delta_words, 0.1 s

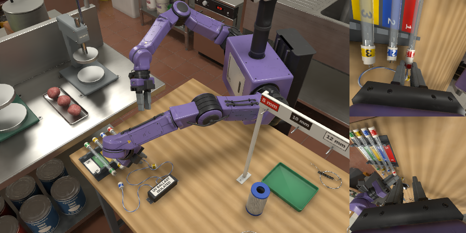R -141 878 925, 5 82 -57, 67 40 63, 27. L -151 981 738, 33 85 41, 63 -52 58, 18. Base. Camera 1015, -1 71 70, 100 2 0

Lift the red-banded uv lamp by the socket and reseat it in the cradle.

R right 0 L down 7 tipright 1 close 18 B500500500
